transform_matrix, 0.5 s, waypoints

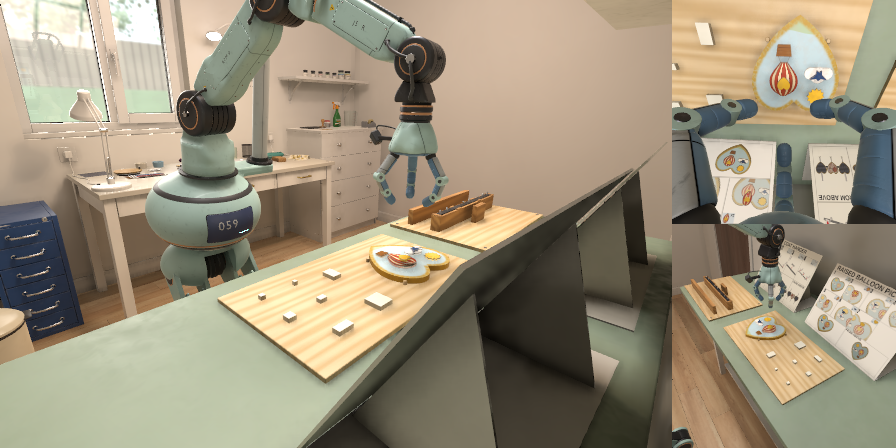R 571 110 160, -1 0 -100, 48 88 0, 60, tips 0 -38 140, 32 19 139, -32 19 139. Base. Camera 946 -482 335, -66 68 -32, 71 70 1
matrix: -0.878 0.479 -0.008 0.571 0.479 0.878 0.002 0.110 0.008 -0.002 -1.000 0.160; gripper: 0.060; thumb: 0.000 -0.038 0.140; index: 0.032 0.019 0.139; middle: -0.032 0.019 0.139
base: 0.000 0.000 0.000

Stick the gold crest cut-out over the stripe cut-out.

done
